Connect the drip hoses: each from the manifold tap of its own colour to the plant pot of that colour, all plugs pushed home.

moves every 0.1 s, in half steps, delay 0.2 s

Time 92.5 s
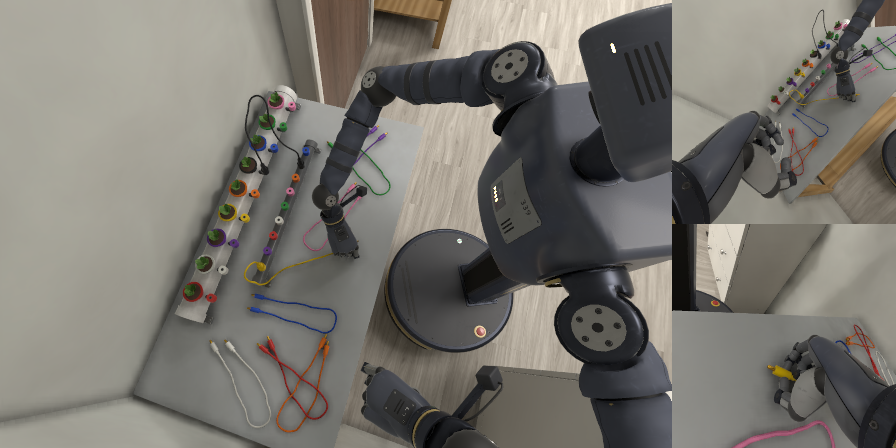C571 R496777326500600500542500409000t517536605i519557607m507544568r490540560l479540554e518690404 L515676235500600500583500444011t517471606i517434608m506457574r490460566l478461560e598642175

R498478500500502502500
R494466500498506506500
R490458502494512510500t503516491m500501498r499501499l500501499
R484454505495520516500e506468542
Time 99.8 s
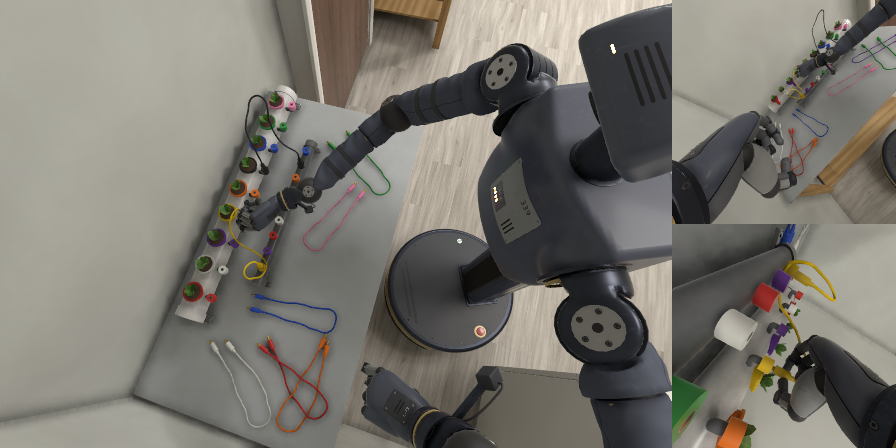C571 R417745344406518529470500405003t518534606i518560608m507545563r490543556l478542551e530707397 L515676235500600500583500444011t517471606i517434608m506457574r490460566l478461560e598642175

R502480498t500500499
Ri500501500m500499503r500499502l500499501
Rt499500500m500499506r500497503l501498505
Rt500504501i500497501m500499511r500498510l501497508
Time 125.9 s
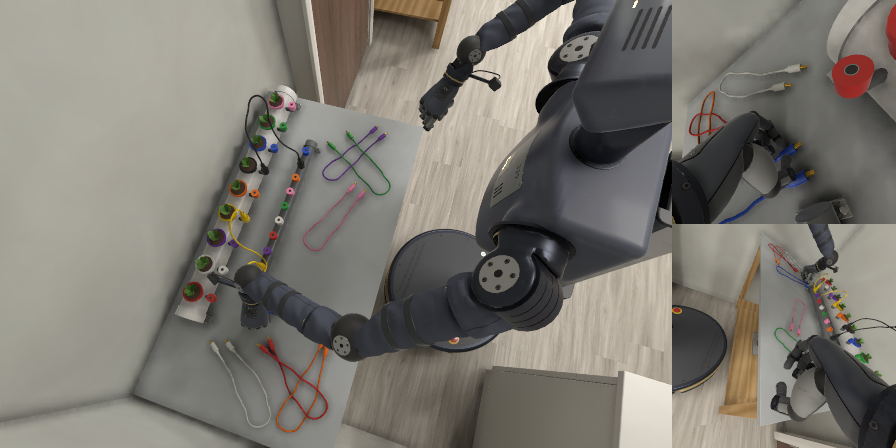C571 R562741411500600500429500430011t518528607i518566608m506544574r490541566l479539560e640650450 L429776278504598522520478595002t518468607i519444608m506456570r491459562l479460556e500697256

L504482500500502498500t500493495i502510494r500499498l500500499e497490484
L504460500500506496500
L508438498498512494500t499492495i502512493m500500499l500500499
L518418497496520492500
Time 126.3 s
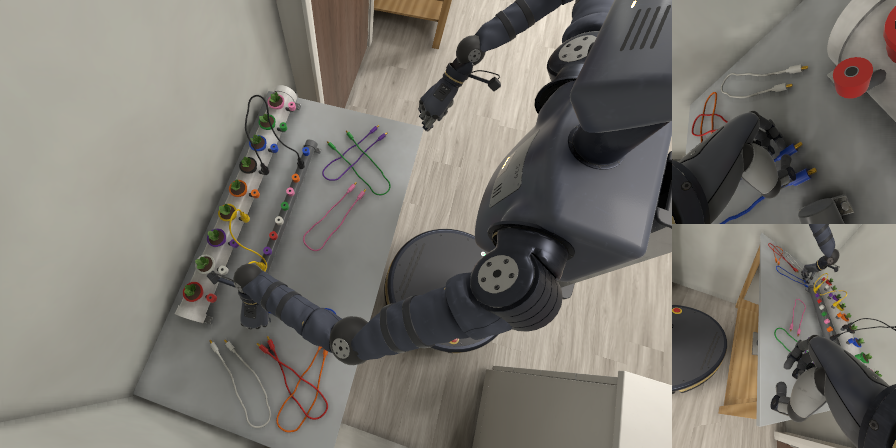C571 R562741411500600500429500430011t518528607i518566608m506544574r490541566l479539560e640650450 L429772278506597521522478595002t519467607i519444608m506456568r490458560l478460555e499695253

L528404497496526488500t500490494i503513492m500499498r499500499l500500499
L538400495493530486500
L544402494491532486500t500489493i503514491r500500499e498462448
L548404496491532486500e498460452
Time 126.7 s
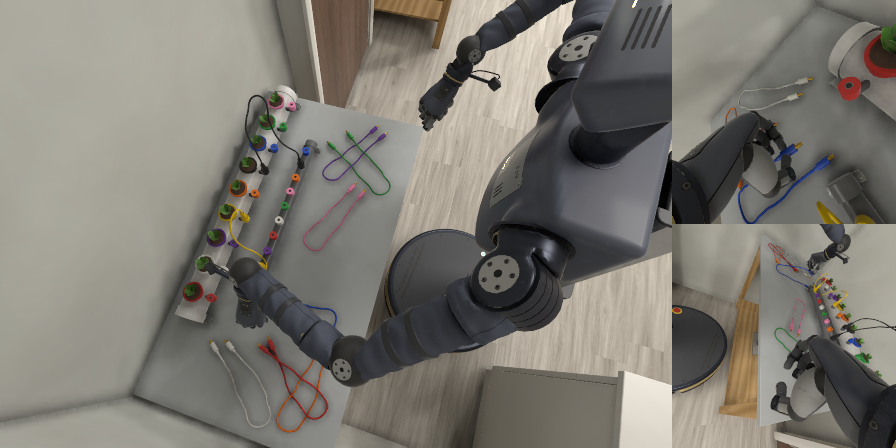C571 R562741411500600500429500429011t518528607i518566608m506544574r490541566l479539560e640650450 L435753277516597516537479591002t518467607i518444608m506456566r490458559l478460554e499690242

L548404496489530486500t499488492i503515490m500500499r500499499l501499499e496460460
L548402496489532486500e497460466
L546400496490532488500t500487491i504516489r500499499e491444466
L544400496490532488500e485424467
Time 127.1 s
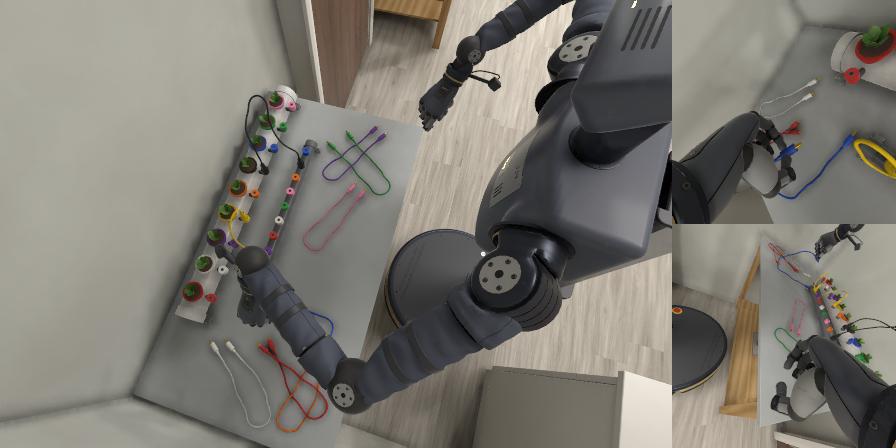C571 R562741411500600500429500429011t518528607i518566608m506544574r490541566l479539560e640650450 L446733275527596503555482581002t518467607i519444608m506455566r490458559l479459553e499682232

L542400496488532488500t500486491i503517488m500500499r500500499l500500499e479404473
L540400496488530490500t500485490e481386475
L540402496488530490500t500484490i504518487m500500499r500500499l500500499e487382478
L536404499488528490500e492388488
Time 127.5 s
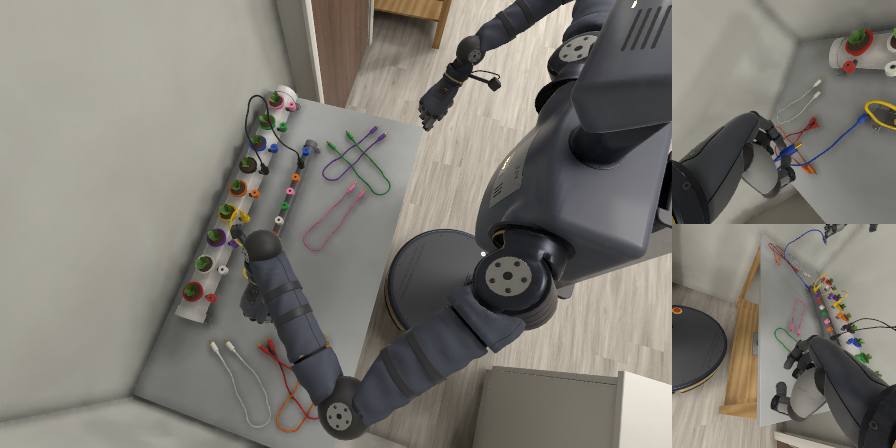C571 R562741411500600500429500430011t518528607i518566608m506544574r490541566l479539560e640650450 L455712274532594488572484568002t518467607i519444609m506455565r490458558l478459552e496662226

Re502498500 L532406501488528492500t501483489i504519486m500500499r500499499e498394496
L530402503488530494500e504392500
L528398505486530495500e508394506
L524394509484532495500e511398514
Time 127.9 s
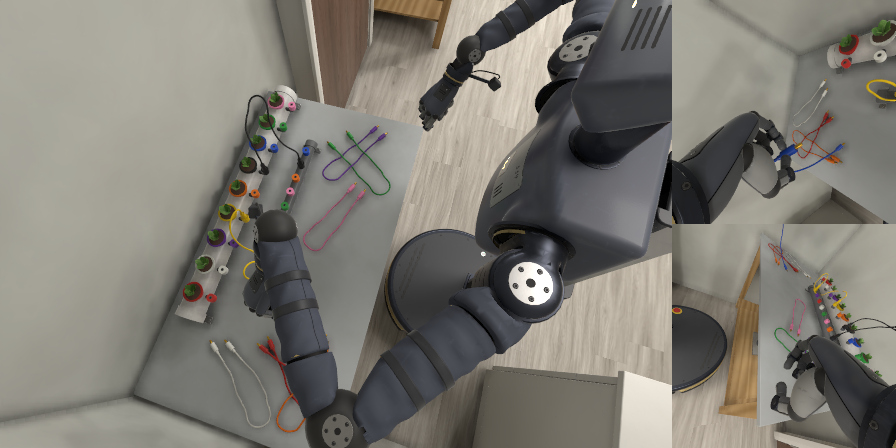C571 R562741411500600500429500430011t518528607i518566608m506544574r490541566l479539560e640650450 L463691273532591472584486552002t518467607i519444608m506455564r490457557l478459552e495639224

L519392515484532495500e513402520
L521398529486532497500m500499499r499500499l500499499e513404532
L526408547486532499500e514402546
L537428567484534499500e513398568
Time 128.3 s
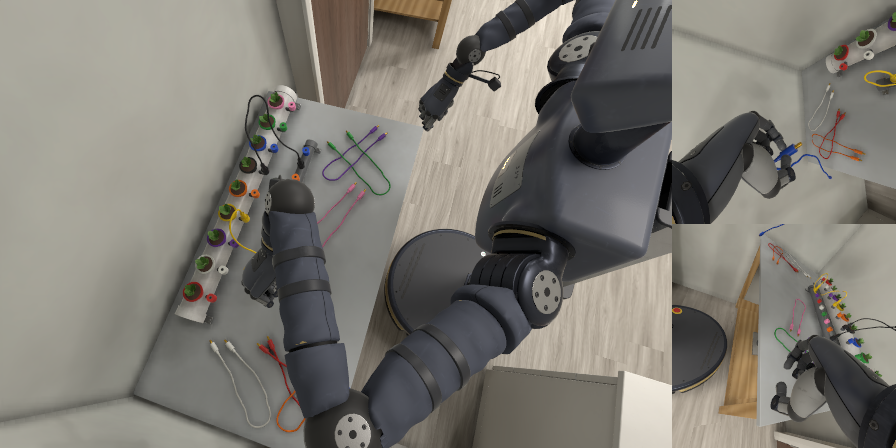C571 R562741411500600500429500429011t518528607i518566608m506544574r490541566l479539560e640650450 L467669276526586456594488533002t518467607i519444608m506455563r490457557l478459552e498618228

L547448584482534499500e517396587
L554470594484532501500e520404601
L556486598486532503500e518424607
L556498598486532503500e520436613
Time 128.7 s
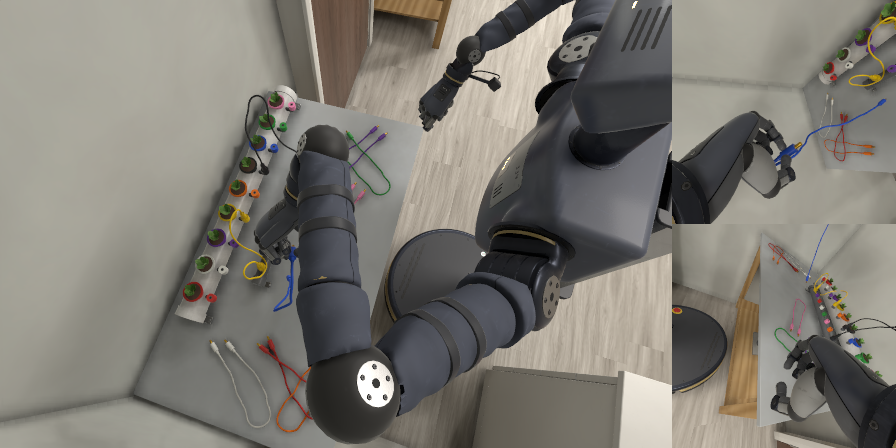C571 R562741411500600500429500429011t518528607i518566608m506544574r490541566l479539560e640650450 L476657292514579440599491510003t518467607i519444608m506455563r489457556l478458551e502597245

L554506596486532503500e518454615
L554518594486532503500e512474614
L554530592486534505500e500498612
L547548582486534505500e492516608
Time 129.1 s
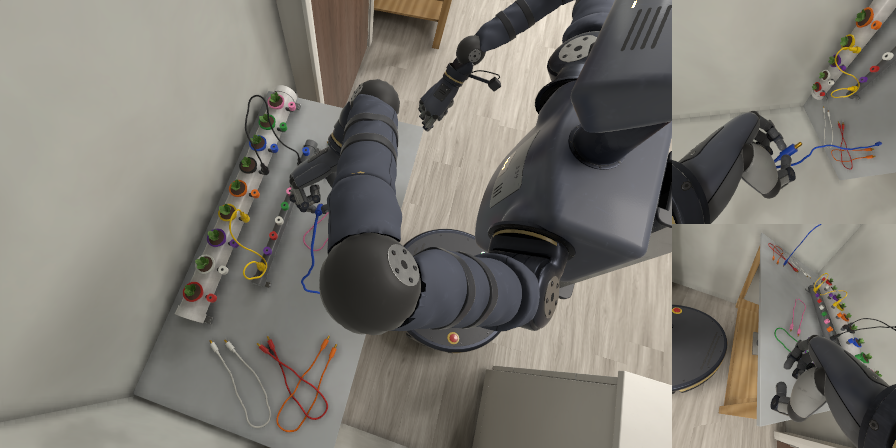C571 R562741411500600500429500429011t518528607i518566608m506544574r490541566l479539560e640650450 L487658312496572430599493487003t518467607i519444608m506455563r489457556l478458551e505587270

L539570567488534506500
L522590545488534506500
L505602526488534506500
L491602526488532508500
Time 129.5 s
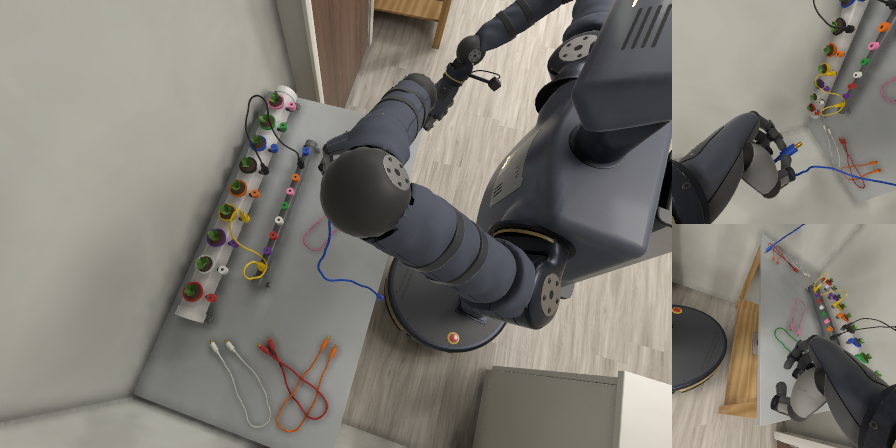C571 R562741411500600500429500429011t518528607i518566608m506544574r490541566l479539560e640650450 L494672327474563427593495463003t518467607i519444608m506455563r489457556l478458551e504592293

L481598537488532510500
L476590553490534510500e474586563
L472582563490534510500e460606542
L469576569490534510500e461612529
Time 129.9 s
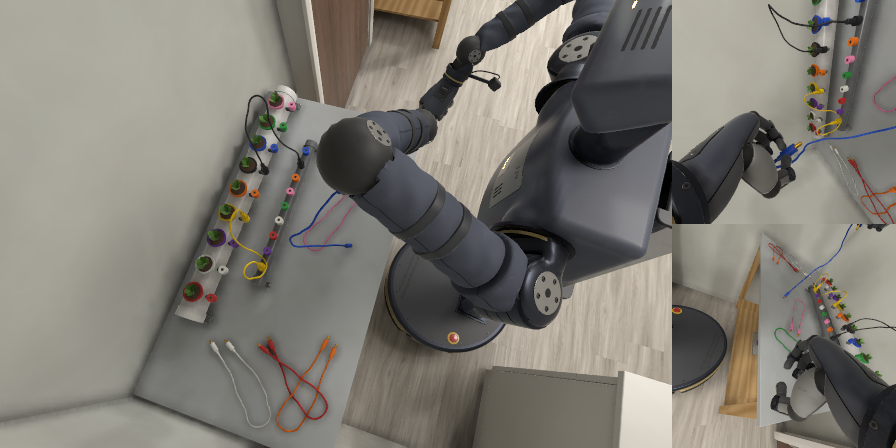C571 R562741411500600500429500429011t518528607i518566608m506544574r490541566l479539560e640650450 L490692335453554431581496442003t518467607i519445608m506455563r489457556l478458551e500606309

L465570571492532510500t499483488e471608521
L467566575492532512500e479604517
L471562579493534514500e487602515
L477558583495534514500e492596510
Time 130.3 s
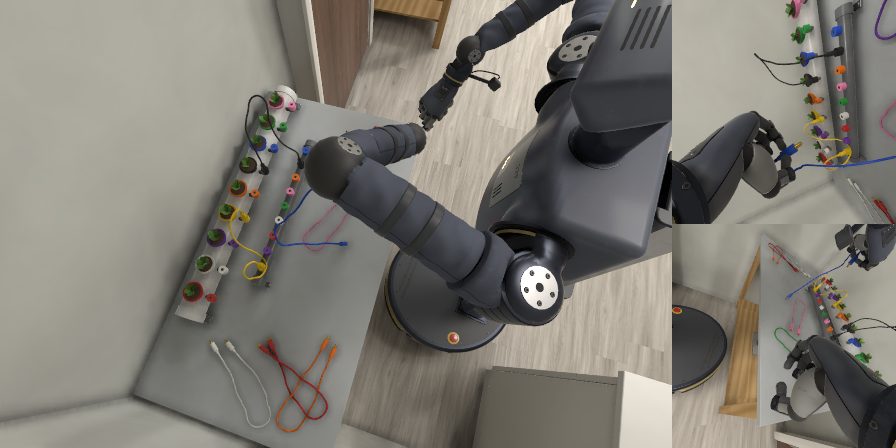C571 R562741411500600500429500429011t518528607i518566608m506544574r490541566l479539560e640650450 L483708351434546441566497425002t518467607i519444608m506455563r489457556l478458551e494630315

Re500500500 L479556585495534514500e500594510
L483554589495534514500e506588510
L487552591495534514500e512588508
L489548592497534514500e516586505
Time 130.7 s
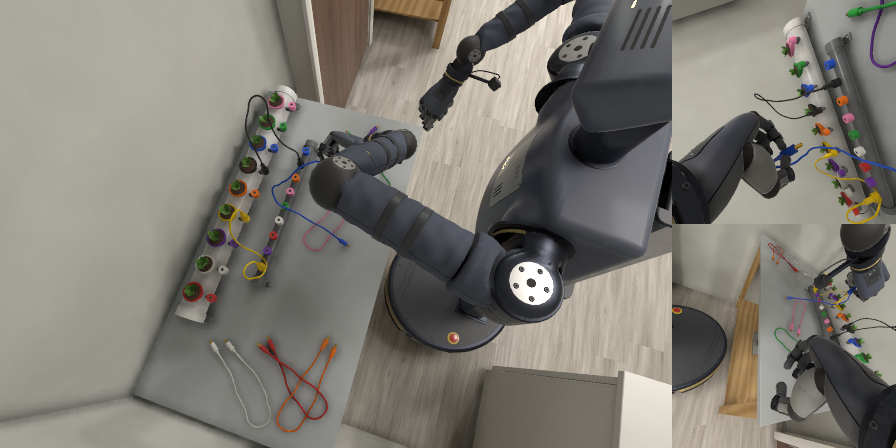C571 R562741411500600500429500430011t518528607i518566608m506544574r490541566l479539560e641650450 L479720371417536457546499411002t517467607i519444609m506455563r489457556l478458551e494650318

L493546592499534514500e522586505
L493548590499534516500e528588503
L489552588499534516500e534586501
L481564573499530514500e538588495
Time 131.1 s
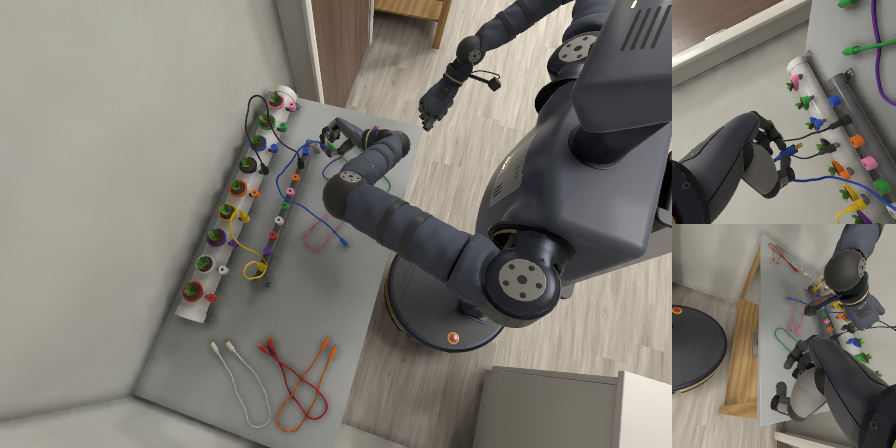C571 R562741411500600500429500430011t518528607i518566608m506544574r490541566l479539560e640650450 L477730391406526477523500403002t518467607i519444609m506455563r489457556l478458551e499669320

L470576551498526512500e540590487
L455570526500518508500e533576479
L438552504e521554477
L432530493e509534480
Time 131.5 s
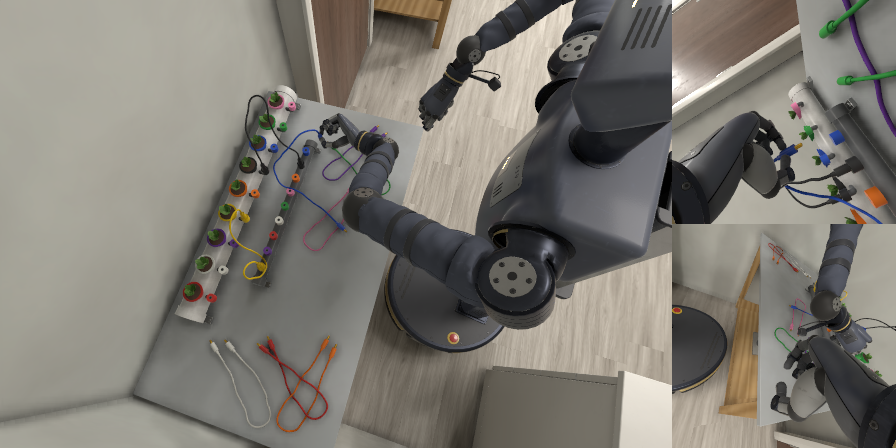C571 R562741411500600500429500430011t518528607i518566608m506544574r490541566l479539560e640650450 L472744404402518495505500400002t517467607i518444609m506455563r489457556l478458551e508687319

L438514492e503522484
L452506494e502512488
L466502495e502508492
L482500497
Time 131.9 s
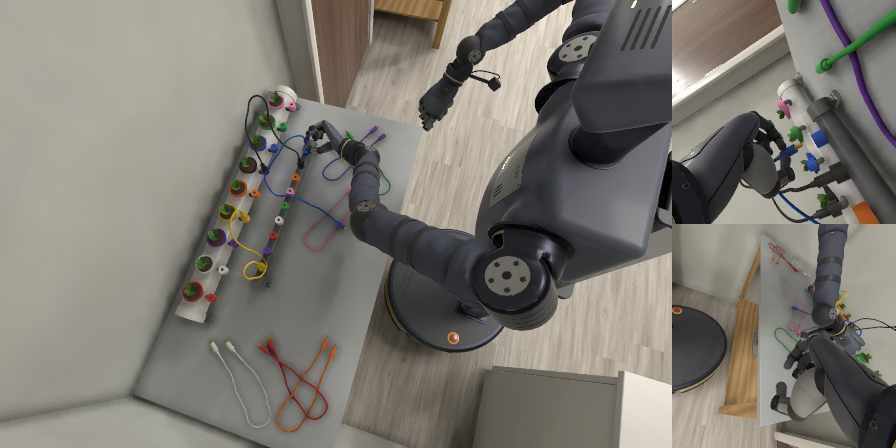C571 R562741411500600500429500430011t518528607i518566608m506544574r490541566l479539560e640650450 L460749404402517495505500400002t518467607i518444609m506455563r489457556l478458551e510693316

hold
L498498500
hold
hold
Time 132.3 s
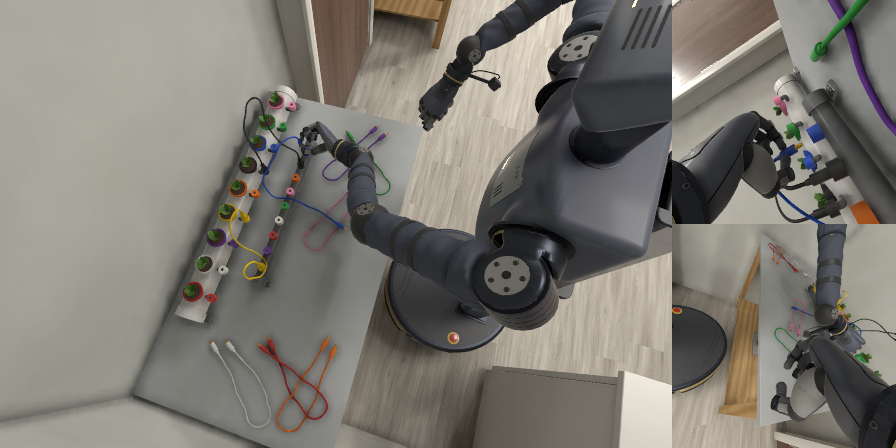C571 R562741411500600500429500429011t518528607i518566608m506544574r490541566l479539560e640650450 L458749403402517495505500400002t518467607i518444609m506455563r489457556l478458551e510693315

L500500500
hold
hold
L500502500
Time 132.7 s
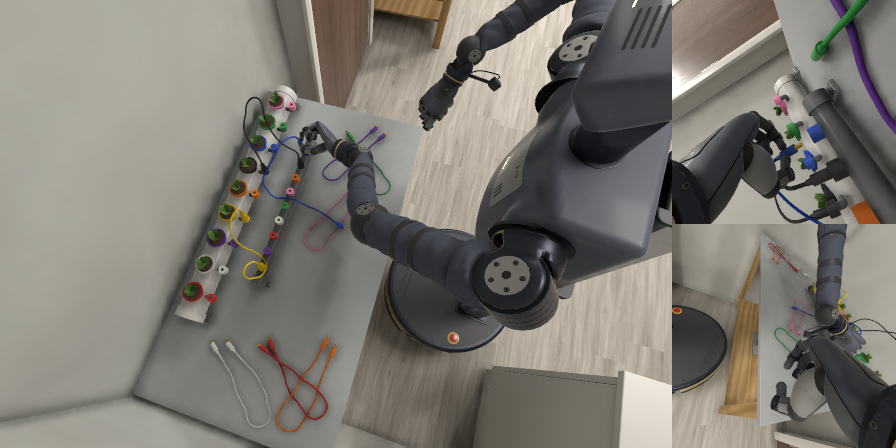C571 R562741411500600500429500429011t518528607i518566608m506544574r490541566l479539560e640650450 L458749403402517496505500400002t518467607i518444609m506455563r489457556l478458551e510693315

L500506500e506510498
Le508512496
L500504498
hold
L500500500
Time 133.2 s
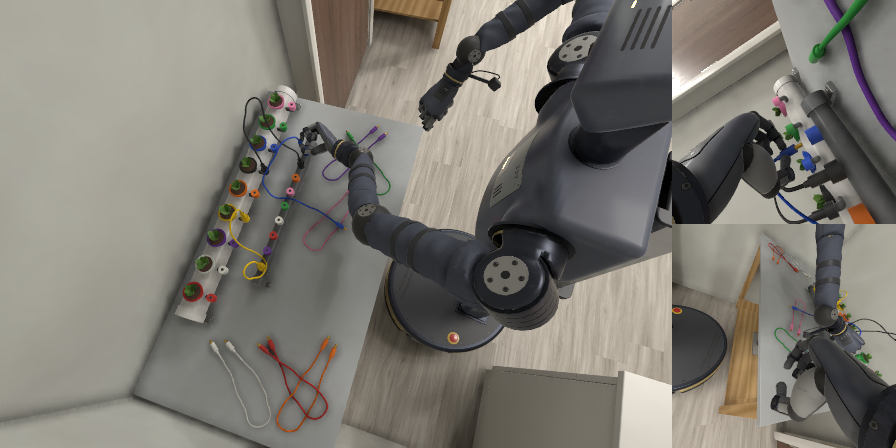C571 R562741411500600500429500430011t518528607i518566608m506544574r490541566l479539560e640650450 L458750403402518495505500400002t517467607i518444609m506455563r489457556l478458551e512695315

hold
hold
L504506502
L508512506e518514505
L506514504e520518503
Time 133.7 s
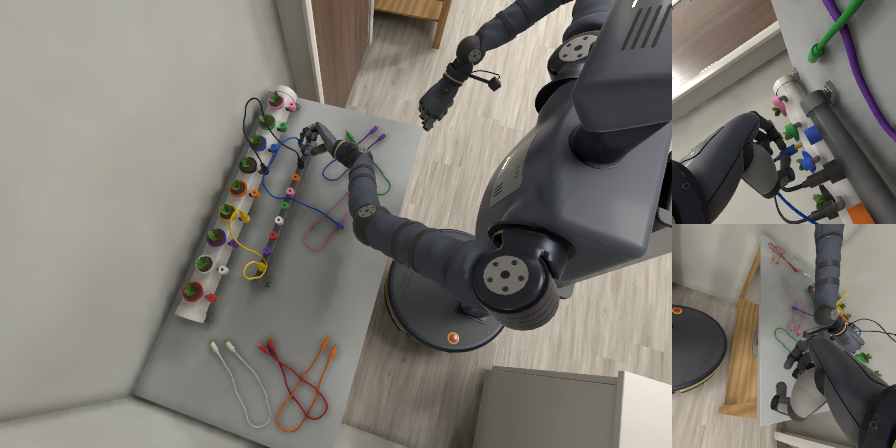C571 R562741411500600500429500430011t518528607i518566608m506544574r490541566l479539560e640650450 L458750403402517495505500400002t517467607i518444609m506455563r489457556l478458551e512695315

L502512500e516514501
L502508500e510510500
L506506500e508508500
Le504508494
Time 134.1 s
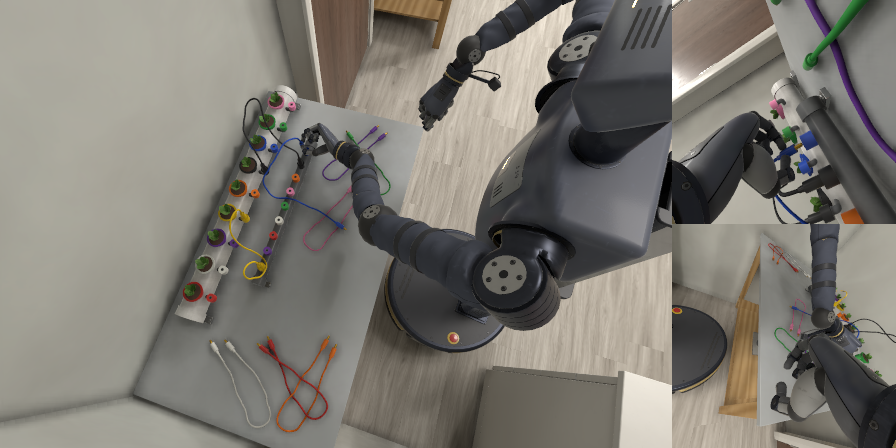C571 R562741411500600500429500430011t518528607i518566608m506544574r490541566l479539560e640650450 L459752404402517495505500400002t517467607i518444609m506455563r489457556l478458551e516698316

L502502496
L504504496
L504504498e508508496
L504504498e510512494
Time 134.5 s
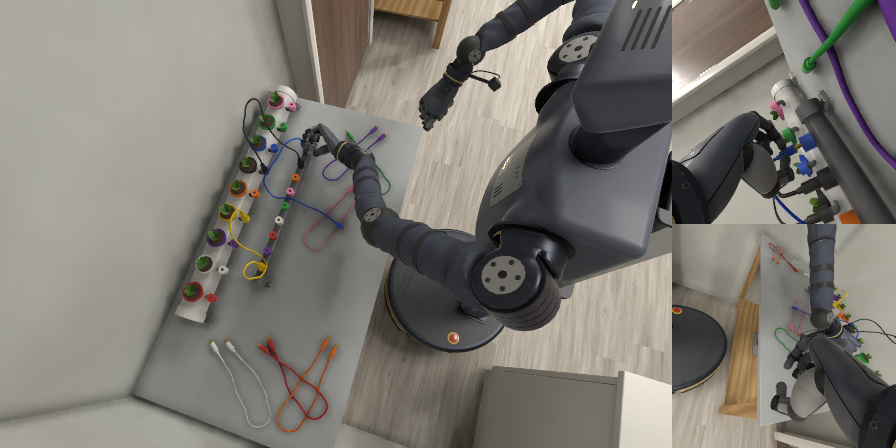C571 R562741411500600500429500429011t518528607i518566608m506544574r490541566l479539560e640650450 L460753404402517496505500400002t517467607i518444609m506455563r489457556l478458551e516699315

L504504496e506510492
L502506498
L502508500
hold
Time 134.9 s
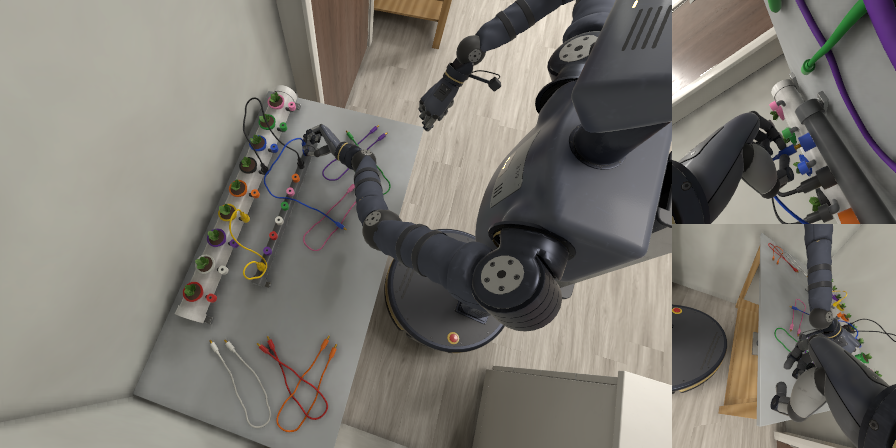C571 R562741411500600500429500430011t518528607i518566608m506544574r490541566l479539560e640650450 L461753404402517496505500400002t516466607i518444609m506455563r489457556l478458551e518701314

L502504500t501485490
hold
L500504500
hold
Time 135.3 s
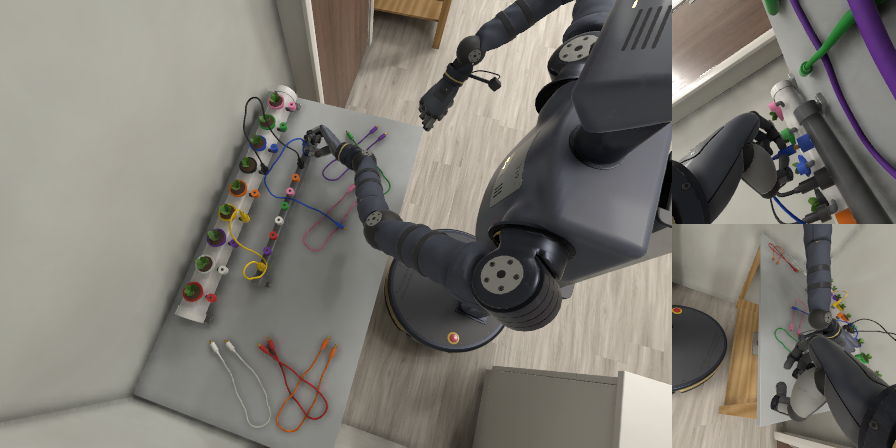C571 R562741411500600500429500429011t518528607i518566608m506544574r490541566l479539560e640650450 L461754404402517495505500400001t516466606i518444609m506455563r489457556l478458551e518701314

hold
hold
hold
L502506496
L504508494
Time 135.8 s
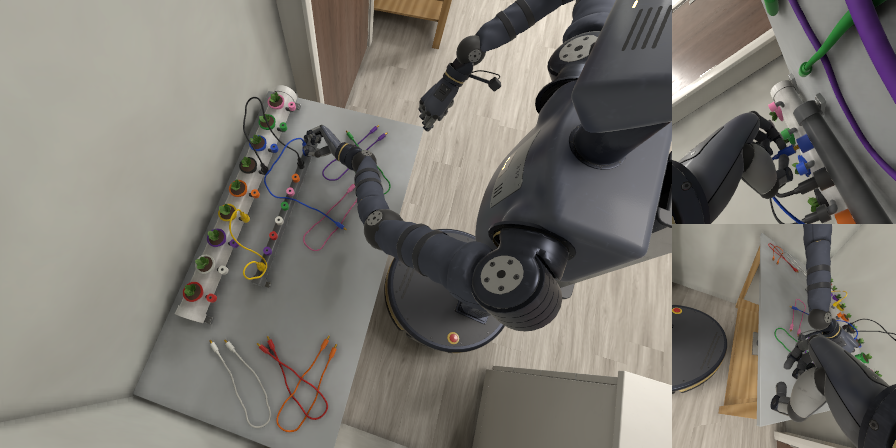C571 R562741411500600500429500430011t518528607i518566608m506544574r490541566l479539560e640650450 L461754404402517495505500400001t515466606i518444609m506455563r489457556l478458551e518701314

L500510494e510510496
L496512496e514510499
Le510506502
Lt503486491i505520484
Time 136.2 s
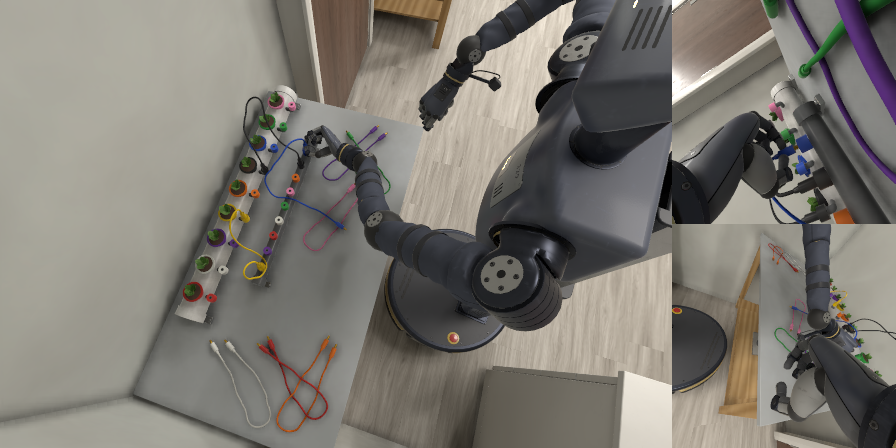C571 R562741411500600500429500430011t518528607i518566608m506544574r490541566l479539560e640650450 L461754403402517496504501400001t515466606i518444609m506455563r489457556l478458551e520702314

L500508496
hold
hold
hold
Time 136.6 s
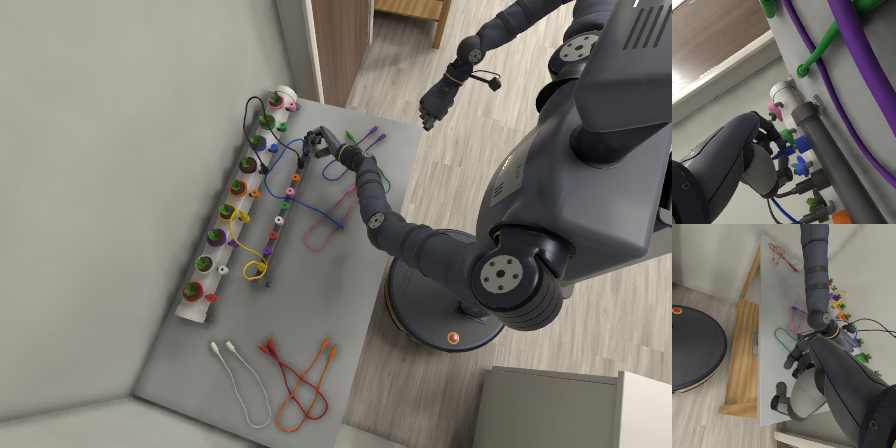C571 R562741411500600500429500430011t518528607i518566608m506544574r490541566l479539560e640650450 L461755403402517496504501400001t515466606i518444609m506455563r489457556l478458551e520702314

hold
L498506496t501492496i502511493
L498502496t501500500i500501500
L498500496t500502500i500499500
L498496496t500503500i500497499
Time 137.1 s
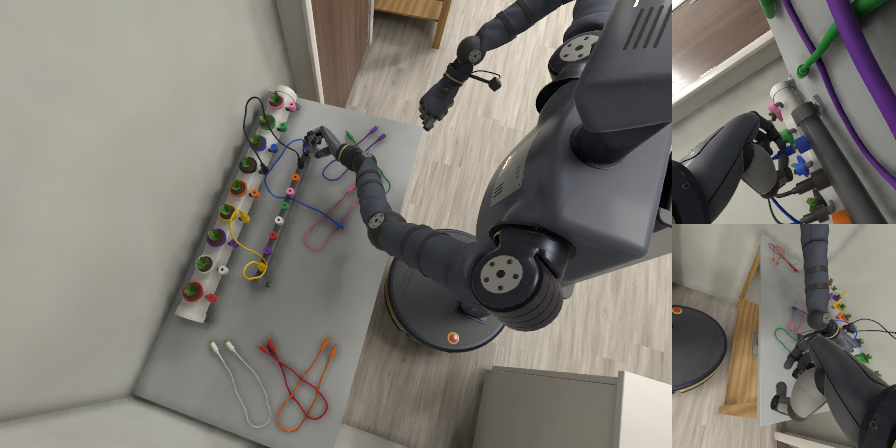C571 R562741411500600500429500429011t518528607i518566608m506544574r490541566l479539560e640650450 L461755403402517496504501400001t515466606i518444609m506455563r489457556l478458551e520702314

L496482500t500504499i500496499
L494470504t500504500i499494499m500501503r500501502l500501501
L496476504t501502500m500501506r500500504l501502505
Lt502499500i500498499r500501505l500501503
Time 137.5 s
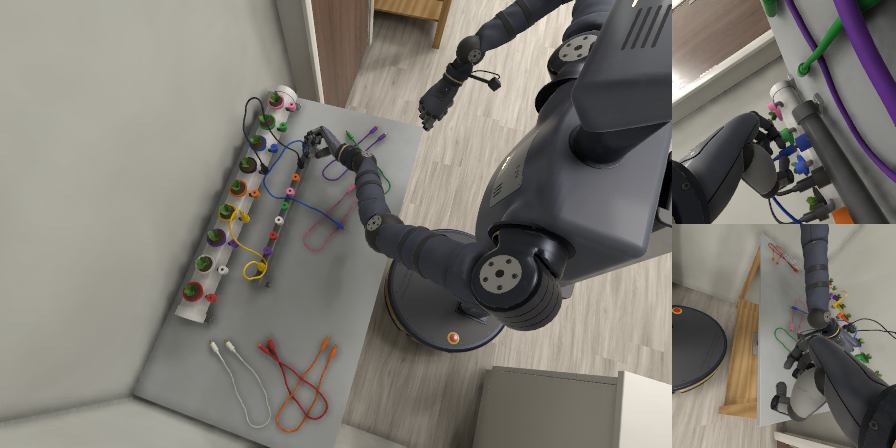C571 R562741411500600500429500429011t518528607i518566608m506544574r490541566l479539560e640650450 L460752403402518496505500400007t515470606i518440608m506455563r489457556l478458551e517702312

Lm500500506r500501503l501502505
Lt501496500i500505500m500501507r501502506l501501505
Lt500495500i500505500
Lt500496500i500505500r500501504
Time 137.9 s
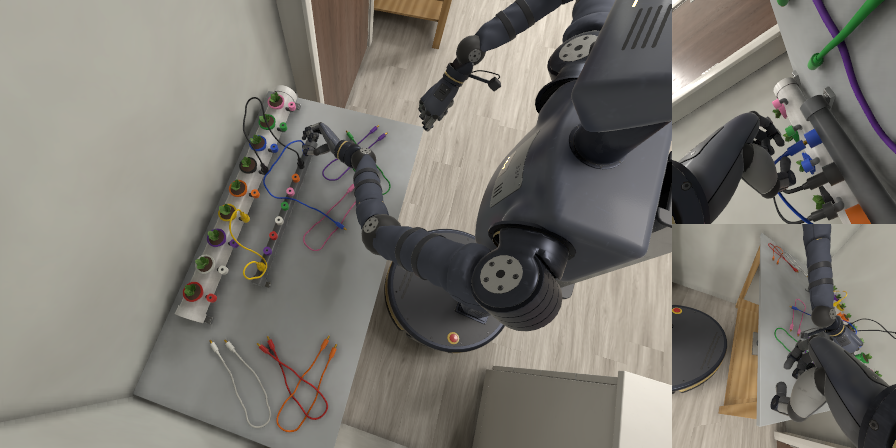C571 R562741411500600500429500429011t518528607i518566608m506544574r490541566l479539560e640650450 L460750404402518495505500400008t517470606i518437608m506456570r490458561l478460556e517702312

Li500505500
Lt501503500i501505500
Li501505500
Lt500502500
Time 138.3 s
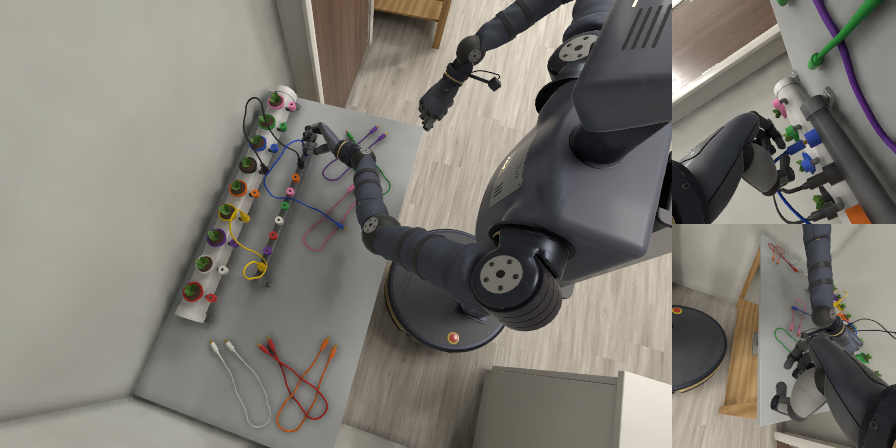C571 R562741411500600500429500430011t518528607i518566608m506544574r490541566l479539560e640650450 L460750404402517495505500400001t517466606i518443608m507457574r490460566l479461559e517702312

Lt500495498i500504497m500500499r500500499l500500499
Lt500497500i500502500m499500500r500500501l500501500
Lt500496500r500500501
Lt500498499i500503499m500500499r500500499
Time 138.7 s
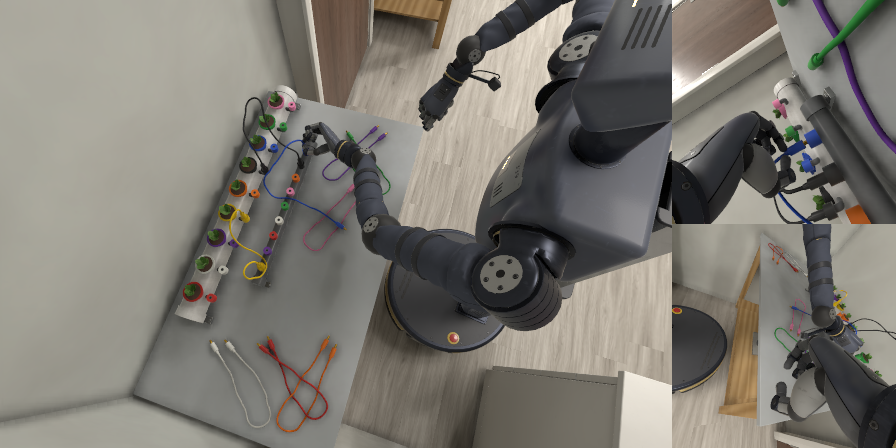C571 R562741411500600500429500430011t518528607i518566608m506544574r490541566l479539560e640650450 L460750404402517496505500400000t518466606i519448607m507457574r490460565l479461559e517702312

Lm500500498l501499498
L498502498t500496498i501505497r500500497
L498508496t500495498m500500498r500499498
L500514496i501506497m500500498r500499498l500500498
